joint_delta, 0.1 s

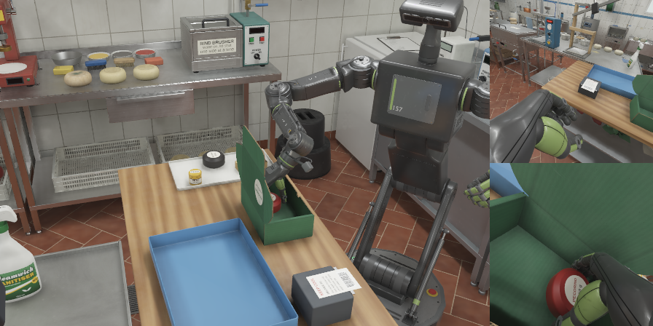R joints 72 44 -86 95 38 -82 92, 564 -262 889, 1 -1 -100, 82 -58 1, 92, tips 15 -7 124, 22 100 125, 4 100 125, -13 100 122, -27 99 105. L joints 75 89 -68 114 104 -42 45, 466 297 1108, 11 -70 -71, -99 -15 -1, 24, tips 15 -27 125, 21 -67 126, 4 -66 125, -12 -67 122, -28 -69 109. Torso joints 441. Base. Camera 1662 456 1786, -70 -52 -50, -60 80 1

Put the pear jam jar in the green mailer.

R519506503512516484493499t500500500i500499500m500500500r500501500l500501500 L499500499500500502499499t500500500i500500500m500501500r500500500l500500500 T501 B500500500
